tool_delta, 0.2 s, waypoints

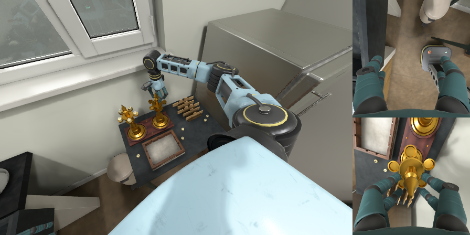R -104 500 501, 0 100 -2, -74 1 67, 39, tips 19 -28 131, 19 27 131, -19 27 131, -19 -27 131. L -482 555 -131, 0 100 0, 73 0 68, 112, tips 19 66 131, 19 -66 131, -19 -66 131, -19 66 131. Base. Head -43 55. Camera 765, 0 82 57, 100 0 0

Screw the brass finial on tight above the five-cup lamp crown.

R503511501500499429501t500500500i500500500m500500500r500500500 L500500500 B500500500
